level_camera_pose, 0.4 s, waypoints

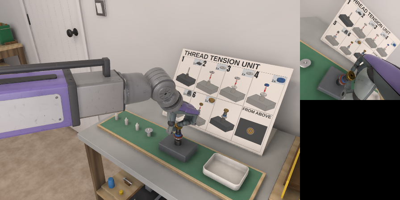R 82 431 588, -2 100 0, 73 1 69, 14, tips 17 24 104, 17 71 105, 7 36 86, -9 30 76, -18 31 67. Base. Camera 531, -1 48 88, 100 3 0
R521608397498600500573501569014t500500500i500500500m500500500r500500500l500500500 B500500500

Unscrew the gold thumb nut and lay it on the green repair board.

R520608397499600500598501482014i499500500r500500501l500501503
